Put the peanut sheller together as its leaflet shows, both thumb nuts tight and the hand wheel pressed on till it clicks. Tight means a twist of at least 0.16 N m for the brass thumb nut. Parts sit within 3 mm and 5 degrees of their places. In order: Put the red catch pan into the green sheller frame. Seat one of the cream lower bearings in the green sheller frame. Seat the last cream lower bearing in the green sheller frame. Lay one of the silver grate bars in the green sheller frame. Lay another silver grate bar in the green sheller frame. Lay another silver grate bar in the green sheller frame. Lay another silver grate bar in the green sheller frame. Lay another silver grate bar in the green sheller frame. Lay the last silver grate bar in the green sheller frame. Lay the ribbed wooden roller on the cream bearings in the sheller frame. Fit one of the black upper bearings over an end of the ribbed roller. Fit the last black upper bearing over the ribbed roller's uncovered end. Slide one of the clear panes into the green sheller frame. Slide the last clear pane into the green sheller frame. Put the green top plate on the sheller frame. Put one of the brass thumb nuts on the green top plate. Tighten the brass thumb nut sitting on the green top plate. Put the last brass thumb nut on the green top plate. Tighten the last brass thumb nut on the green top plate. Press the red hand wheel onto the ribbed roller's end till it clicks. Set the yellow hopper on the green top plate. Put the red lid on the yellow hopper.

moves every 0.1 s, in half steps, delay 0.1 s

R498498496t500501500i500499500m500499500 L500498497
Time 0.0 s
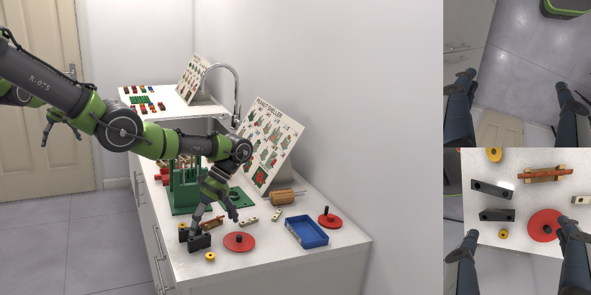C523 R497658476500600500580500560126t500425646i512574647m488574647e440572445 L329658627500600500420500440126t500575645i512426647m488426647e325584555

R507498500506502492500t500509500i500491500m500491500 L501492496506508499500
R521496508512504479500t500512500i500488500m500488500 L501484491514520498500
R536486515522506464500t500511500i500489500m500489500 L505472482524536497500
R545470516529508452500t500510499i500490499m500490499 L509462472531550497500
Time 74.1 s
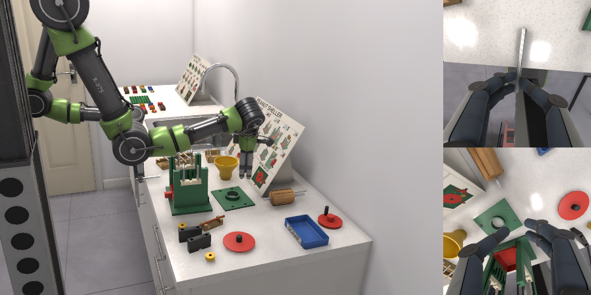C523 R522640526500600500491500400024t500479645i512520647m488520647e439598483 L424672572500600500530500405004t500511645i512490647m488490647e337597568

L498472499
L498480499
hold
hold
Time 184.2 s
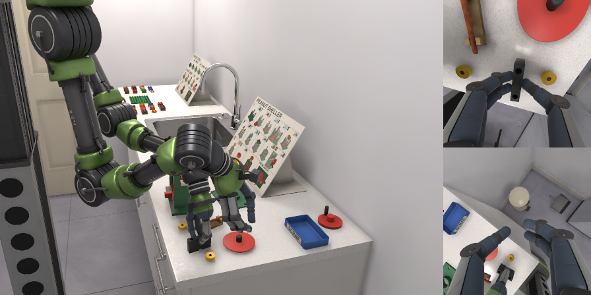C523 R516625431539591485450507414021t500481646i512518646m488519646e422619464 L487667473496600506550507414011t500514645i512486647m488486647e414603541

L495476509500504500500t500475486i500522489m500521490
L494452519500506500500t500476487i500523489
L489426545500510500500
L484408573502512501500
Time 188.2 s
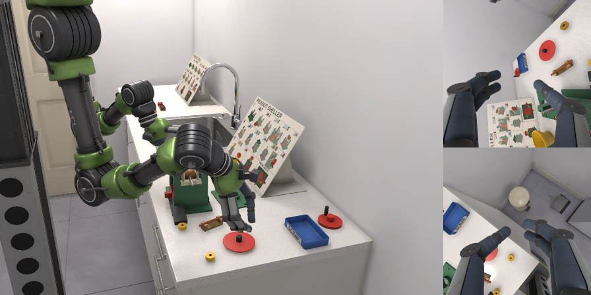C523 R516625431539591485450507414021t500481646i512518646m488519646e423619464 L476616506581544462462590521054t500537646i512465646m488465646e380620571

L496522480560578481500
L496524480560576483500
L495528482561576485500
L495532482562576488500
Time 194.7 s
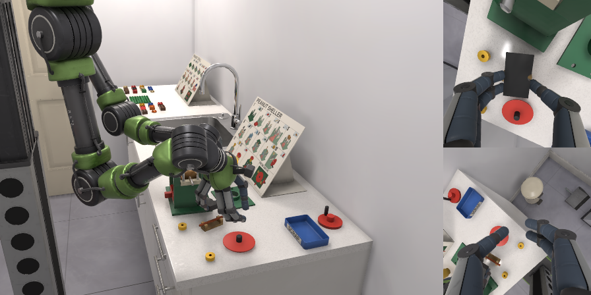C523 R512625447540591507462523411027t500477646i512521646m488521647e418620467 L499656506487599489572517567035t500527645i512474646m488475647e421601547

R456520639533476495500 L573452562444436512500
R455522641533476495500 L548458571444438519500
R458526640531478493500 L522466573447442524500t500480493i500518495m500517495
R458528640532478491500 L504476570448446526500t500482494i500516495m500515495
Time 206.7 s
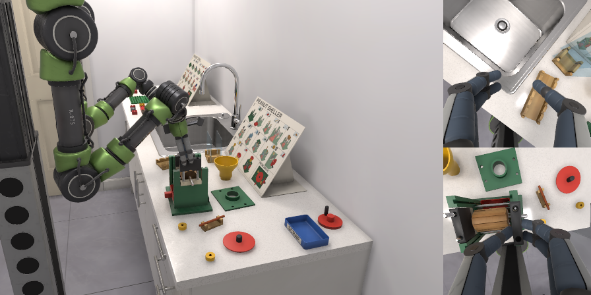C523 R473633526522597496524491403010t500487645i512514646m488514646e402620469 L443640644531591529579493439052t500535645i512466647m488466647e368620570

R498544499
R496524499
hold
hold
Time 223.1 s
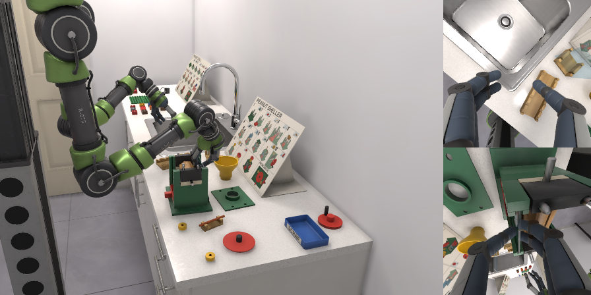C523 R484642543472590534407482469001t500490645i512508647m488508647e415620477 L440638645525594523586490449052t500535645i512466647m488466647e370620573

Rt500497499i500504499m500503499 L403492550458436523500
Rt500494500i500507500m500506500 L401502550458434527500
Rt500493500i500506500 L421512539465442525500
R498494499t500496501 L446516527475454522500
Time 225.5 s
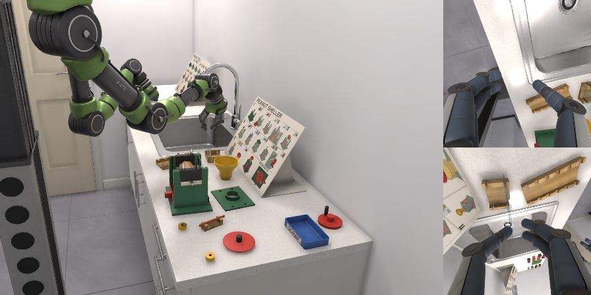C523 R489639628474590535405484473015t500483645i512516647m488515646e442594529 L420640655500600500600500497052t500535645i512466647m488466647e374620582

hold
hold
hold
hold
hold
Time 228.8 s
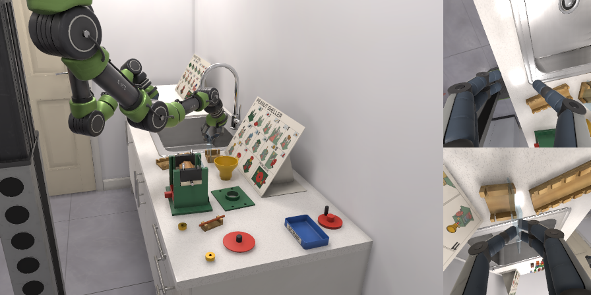C523 R490652628475590536405484474000t500493644i512507646m488508646e442594529 L420640655500600500600500497052t500535645i512466647m488466647e374620582

R499490498m500474485
R499482498
R499466496
R499446496
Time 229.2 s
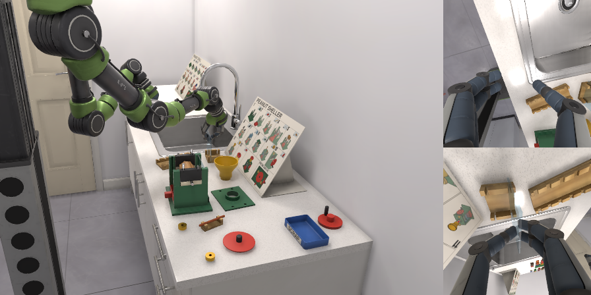C523 R490650628475590536405484474000t500493644i512507646m488508646e442594529 L420640655500600500600500497052t500535645i512466647m488466647e374620582

R499420498
R499398498
R499378498
R499364498
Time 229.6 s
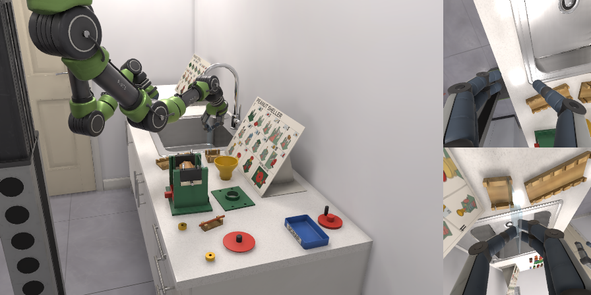C523 R490637628475590536405484474000t500493644i512507646m488508646e442594529 L420640655500600500600500497052t500535645i512466647m488466647e374620582

R499362498
R499372496
R499398496t500529480i500473484m500473484
R499428496
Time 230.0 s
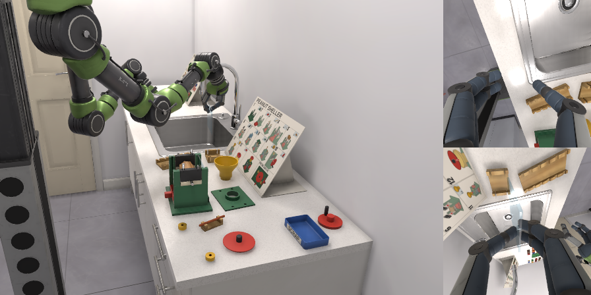C523 R490616629475590536405484474000t500494643i512508647m488508646e444590532 L420640655500600500600500497052t500535645i512466647m488466647e374620582

R499458498
hold
hold
hold
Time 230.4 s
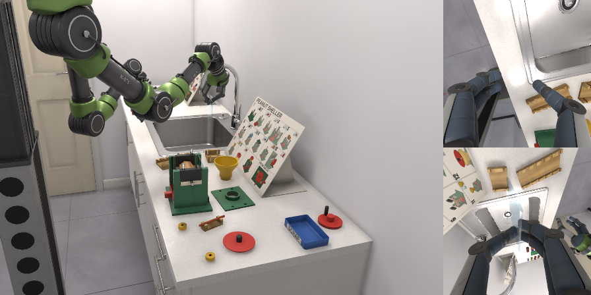C523 R490609629475590536405484474000t500494643i512508647m488508646e445588535 L420640655500600500600500497052t500535645i512466647m488466647e374620582

Rt500528482i500472483m500472483
hold
B500497500
B500489500
B500477500
B501464501
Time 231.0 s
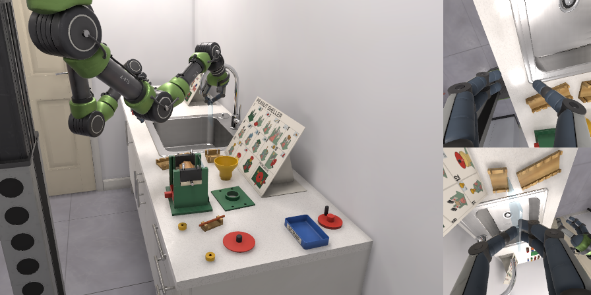C523 R491609626475590536405484474000t500494643i512508647m488508646e447588530 L422641652501600499600499497052t500535645i512466647m488466647e376620578

B501453501
B501445501
B501439500
B501435500
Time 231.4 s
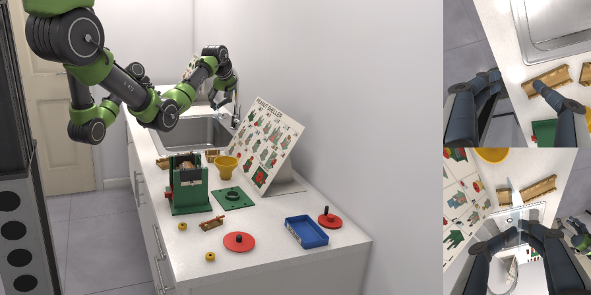C523 R500609602475590536405484474000t500494643i512508647m488508646e455588509 L430640629500600500600500497052t500535645i512466647m488466647e383620556

R495498503t500527483i500471482 B501435501
B501437501
B501441501
B501448501
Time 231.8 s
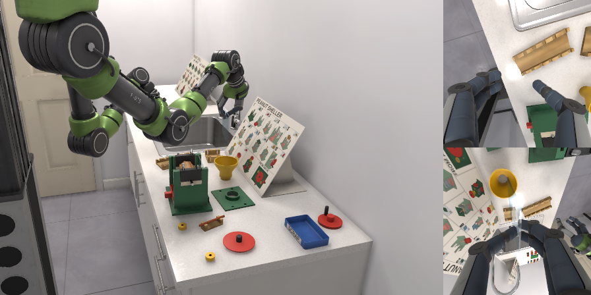C523 R508609578475590536405484473000t500494643i512508647m488508646e464587484 L439640604500600500600500497052t500535645i512466647m488466647e393620531

B501457500
B500467500
B500479500
B500491500
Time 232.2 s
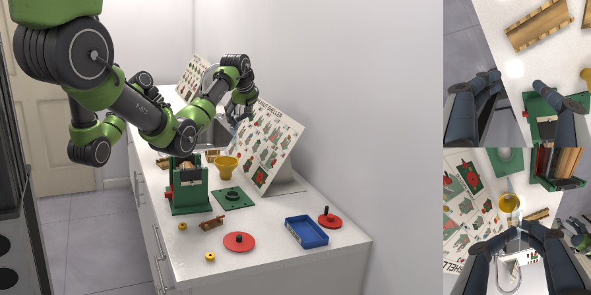C523 R513609564475590536405484473000t500494643i512508647m488508646e468587472 L444640590500600500600500498052t500535645i512466647m488466647e397620519

hold
Rt500526484m500471482
hold
hold
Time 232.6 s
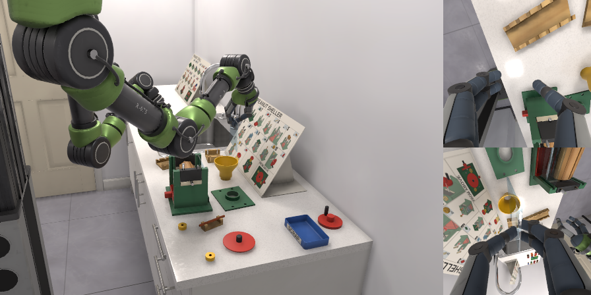C523 R513609565475590536405484473000t500494643i512508647m488508646e469587470 L443641591500600499600500498052t500535645i512466647m488466647e398620517

hold
R481482481
R457472476500498500500 L499498497
R420464461
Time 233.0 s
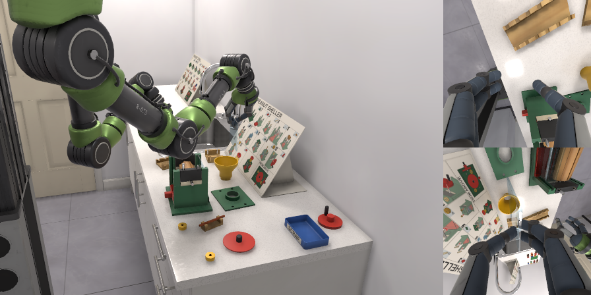C523 R511607562475590536405484473000t500494643i512508647m488508646e468589469 L444640589500600500600500498052t500535645i512466647m488466647e398620517

R395466447501498498500
R374470432501496498500
R364478425
R360488419
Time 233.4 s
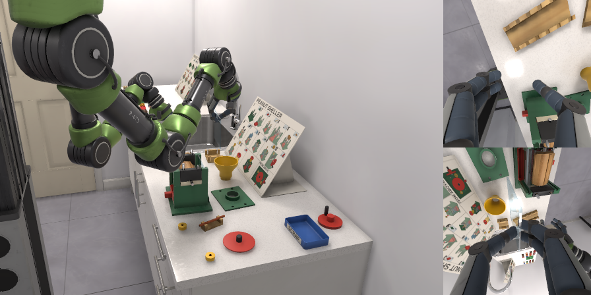C523 R493602553476590536405486472000t500494643i512508647m488508646e459598463 L443640590500600500600500498052t500535645i512466647m488466647e398620517

R359500421499496502500
R364518425
R374536432499496502500
R403552447
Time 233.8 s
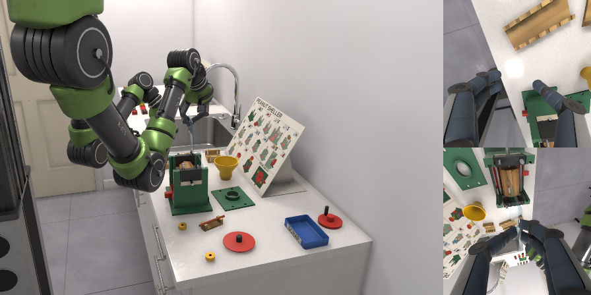C523 R471604541475590536405486471000t500494643i512508647m488508646e447608453 L444640590500600500600500498052t500535645i512466647m488466647e398620517

R434556463t500526485i500470481m500471481
R467542479500498500500
R485524489
hold
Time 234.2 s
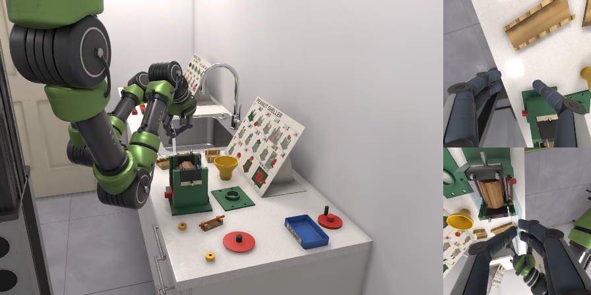C523 R462612537475590536406486470000t500494644i512508647m488508646e442612445 L444640590500600500600500498052t500535645i512466647m488466647e398620517

hold
hold
hold
hold
R500498494504500501500
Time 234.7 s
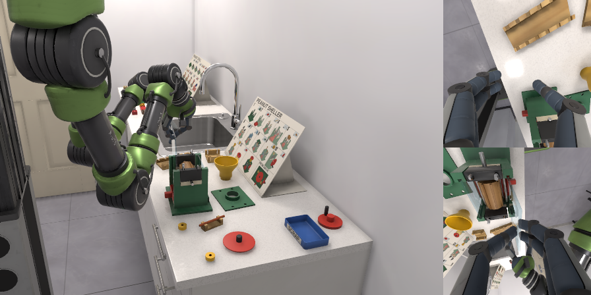C523 R462612537475590536406486469000t500494644i512508647m488508646e442612445 L444640590500600500600500498052t500535645i512466647m488466647e398620517

R500500492507500504500
R501502490513498506500
R502502488515498507500
R502502488515498507500
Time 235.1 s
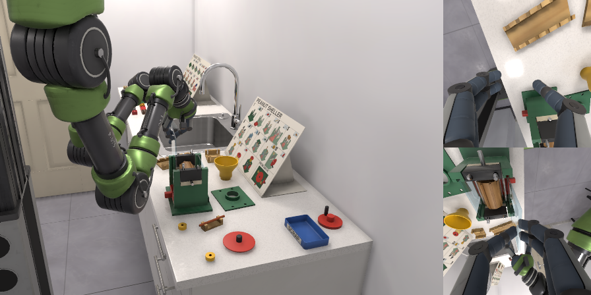C523 R462613536472588539406485468000t500494644i512508647m488508646e442613443 L444640590500600500600500498052t500535645i512466647m488466647e398620517

R501504490511500504500
R500510492508500502500
R499516496
R500516494
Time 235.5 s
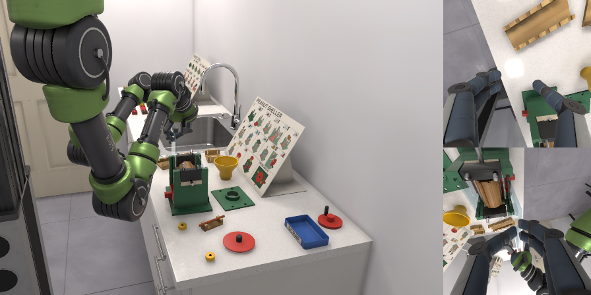C523 R463614535470584545407485467000t500494644i512508647m488508646e442615438 L444640590500600500600500498052t500535645i512466647m488466647e398620517

R500512492500500500500t500525486i500470480m500470481
R500508494496500499500
R498506499492500498500
R496504505489500496500
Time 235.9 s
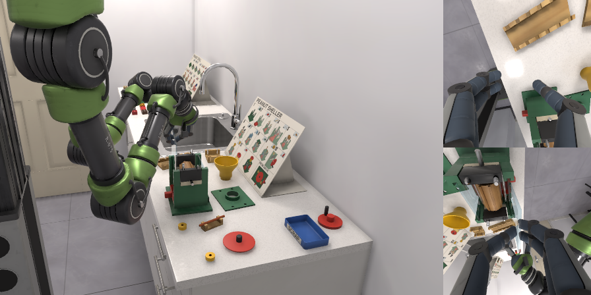C523 R463616534470585544407484467000t500493644i512507646m488508646e442616437 L444640590500600500600500498052t500535645i512466647m488466647e398620517

R495504509487500496500
R495504511487500496500
R493506508487500496500
R496508507490500497500
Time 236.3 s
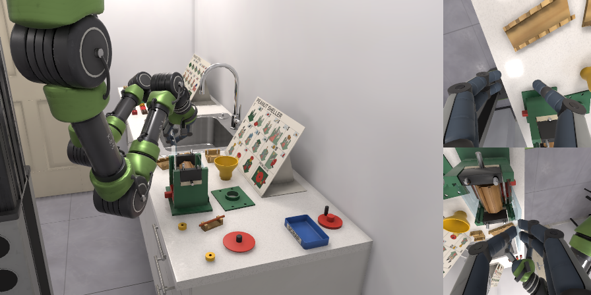C523 R462617536472589537406484468000t500493644i512507646m488508646e442614442 L444640590500600500600500498052t500535645i512466647m488466647e398620517

R497512503
hold
hold
hold
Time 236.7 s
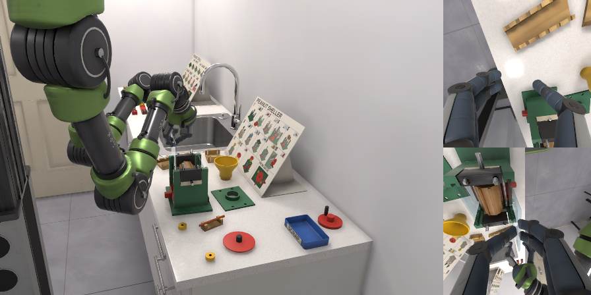C523 R462619537473590535406484469000t500493644i512507646m488508646e442613443 L444640590500600500600500498052t500535645i512466647m488466647e398620517

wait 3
R497498497
hold
hold
R499520497
R499540497
R499560497
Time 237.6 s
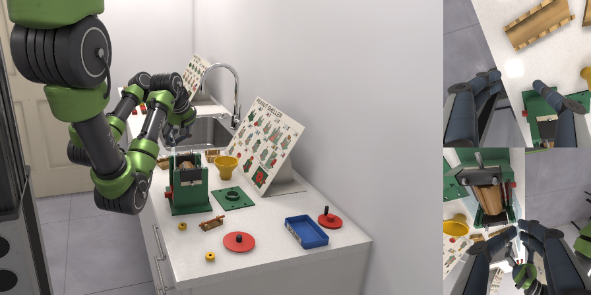C523 R462621537473590535406484469000t500493644i512507646m488508646e441614441 L444640590500600500600500498052t500535645i512466647m488466647e398620517

R499568497
R499570497
R497572497
R499564497
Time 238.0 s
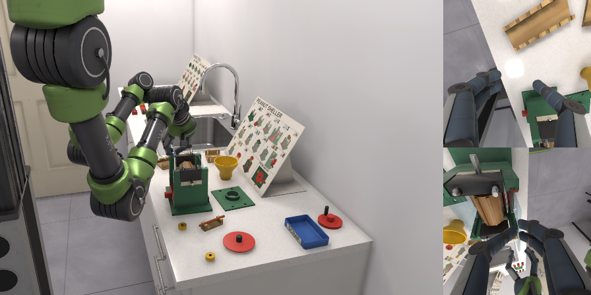C523 R462630537473590534406483469000t500493644i512507646m488508646e441615438 L444640590500600500600500498052t500535645i512466647m488466647e398620517

R499558497
R499544497
R499530497t500524487m500470480
R497518495
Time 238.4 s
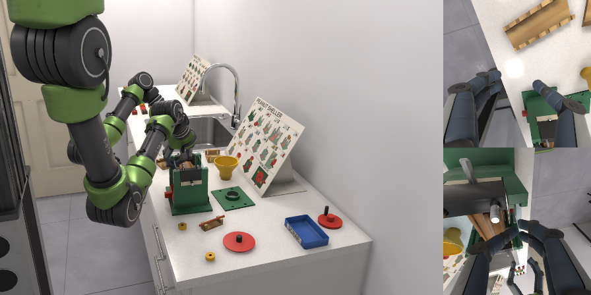C523 R462641537473590535406484469000t500493644i512507646m488507646e439617434 L444640590500600500600500498052t500535645i512466647m488466647e398620517

hold
hold
hold
R499502496
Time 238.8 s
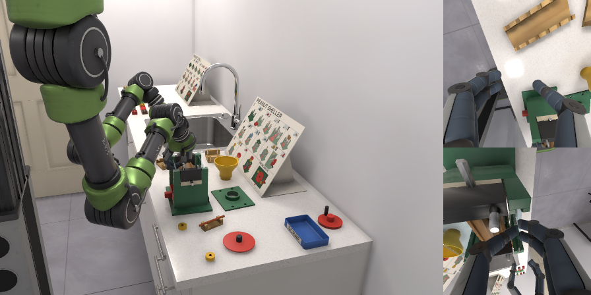C523 R462642537473590535406484469000t500493644i512507646m488507646e439617433 L444640590500600500600500498052t500535645i512466647m488466647e398620517

R499500496
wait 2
Rt500519491i500476486m500476486 Lt500505501i500496500m500496500
Rt500507497i500491496m500491496 Lt500506501i500494500m500494500
Rt500499500i500501500m500501500 Lt500505500
Rt500498500i500502500m500502500
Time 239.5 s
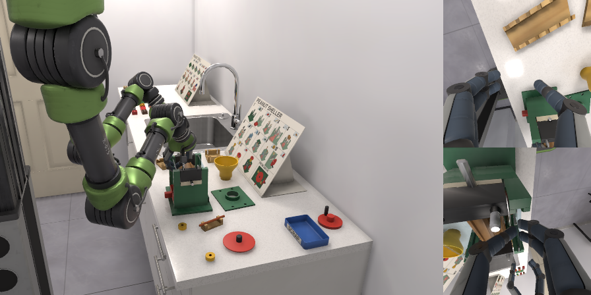C523 R462642537473590535406484469000t500493644i512508646m488508646e439617433 L444640590500600500600500498058t500538646i512463647m488463647e398620517

Rt500497500i500503500m500503500
Rt500496500i500503500m500503500 L503498497
R499498497t500494501i500505500m500505500 L527494494500502500500
R499494497 L557490490
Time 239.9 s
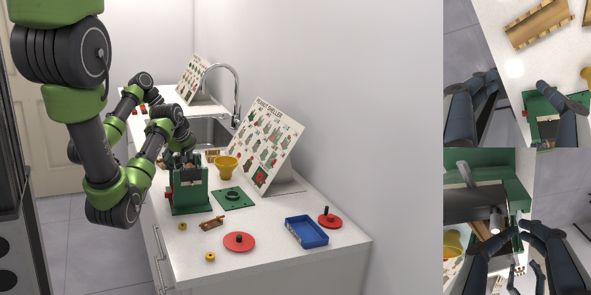C523 R462642537473590535406484469006t500489644i512512647m488512647e439617433 L444640590500600500600500498063t500541645i512460647m488460647e398620517

R499474497 L599494485502504501500
R500452494498502499500i500501500m500501500 L630502479502504501500
R506428479494508500500t500499500 L649510471502504501500
R514418454486514498500 L656516462500504500500
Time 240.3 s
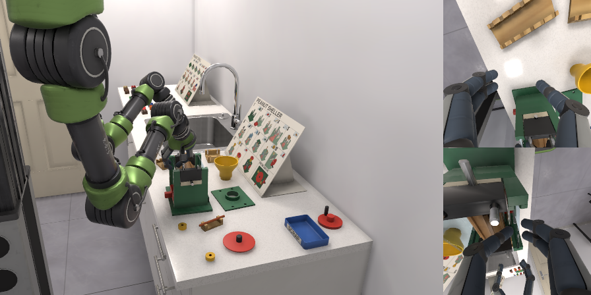C523 R462638537473590534406484470013t500485645i512515647m488515647e440616435 L460640588499600500600501496063t500541645i512460647m488460647e403620522

R525424418480520496500 L657522452500504500500
R534440385476524495500 L652526440500506500500
R540460364476526495500 L644530425
R545476353476526495500 L635534410501506498500
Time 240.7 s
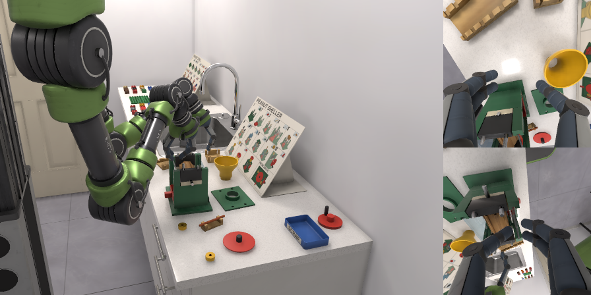C523 R466627527478593529403483480014t500484645i512515647m488515647e440616435 L483643582498600500600502493063t500541645i512460647m488460647e410619526

R547488349476524495500 L621538393
R547498349479524494500 L604544379501506498500
R547506349480524492500 L584548369500506500500
R547514349480526492500 L566552368502506501500
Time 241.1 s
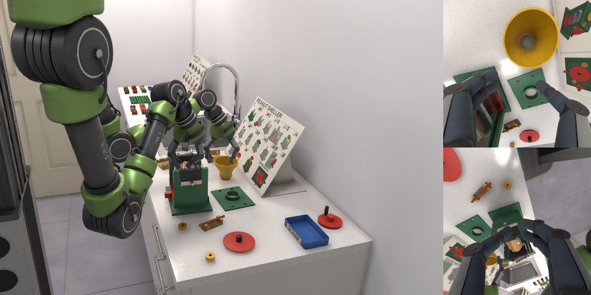C523 R475624500485597519401485498014t500484645i512515647m488515647e439619423 L506651564498600500599502490063t500541645i512460647m488460647e417617523

R546522351480526492500 L544550386
R545530353480526492500 L527546412500504500500
R543542361478526489500 L512530447
R540554372479526487500 L506516475
